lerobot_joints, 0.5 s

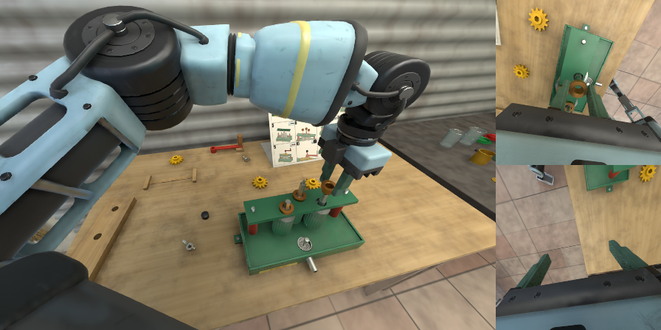R joints 2 135 38 93 129 -89 88, 490 -349 308, -1 -1 -100, 86 51 -1, 110. L joints 144 -4 -104 71 -62 84 14, 503 -80 200, 0 0 -100, -83 -55 -1, 33. Torso joints 365. Base. Head 17 41. Camera 209 25 474, 72 22 -66, 29 -96 0
{"right_j1.pos": 1.7, "right_j2.pos": 135.2, "right_j3.pos": 38.3, "right_j4.pos": 93.0, "right_j5.pos": 128.6, "right_j6.pos": -89.4, "right_j7.pos": 87.8, "right_grip.pos": 100, "left_j1.pos": 144.5, "left_j2.pos": -3.8, "left_j3.pos": -104.0, "left_j4.pos": 71.3, "left_j5.pos": -62.1, "left_j6.pos": 84.2, "left_j7.pos": 14.2, "left_grip.pos": 30, "t1.pos": 365.2, "forward.pos": 0.0, "left.pos": 0.0, "turn_left.pos": 0.0, "pan.pos": 17.1, "tilt.pos": 41.2}

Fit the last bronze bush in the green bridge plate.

{"right_j1.pos": 1.6, "right_j2.pos": 135.2, "right_j3.pos": 38.3, "right_j4.pos": 93.0, "right_j5.pos": 128.6, "right_j6.pos": -89.4, "right_j7.pos": 87.8, "right_grip.pos": 100, "left_j1.pos": 143.8, "left_j2.pos": -3.7, "left_j3.pos": -104.4, "left_j4.pos": 71.9, "left_j5.pos": -62.7, "left_j6.pos": 83.5, "left_j7.pos": 14.4, "left_grip.pos": 0, "t1.pos": 365.2, "forward.pos": 0.0, "left.pos": 0.0, "turn_left.pos": 0.0, "pan.pos": 17.1, "tilt.pos": 41.2}
